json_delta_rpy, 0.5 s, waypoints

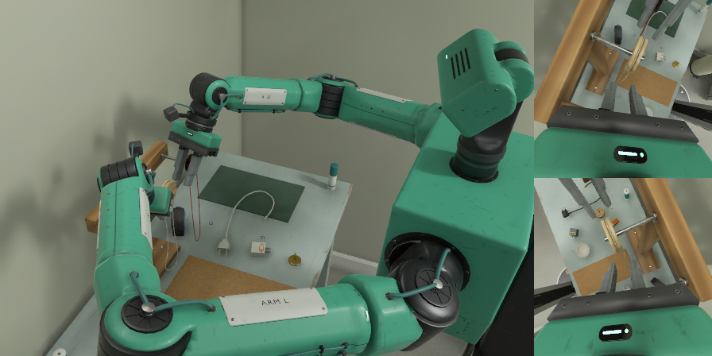R 641 46 1122, 6 51 -86, 99 -12 0, 24. L 627 173 1119, 18 -49 -86, -93 -36 1, 24. Base. Camera 60 791 1882, 34 -70 -63, -89 -46 3

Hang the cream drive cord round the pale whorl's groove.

{"right": {"position": {"x": -20.3, "y": -31.3, "z": 70.4}, "rotation": {"roll": 6.0, "pitch": -0.9, "yaw": -0.1}}, "left": {"position": {"x": -29.2, "y": 24.1, "z": 71.1}, "rotation": {"roll": -5.4, "pitch": -2.3, "yaw": 0.2}}}
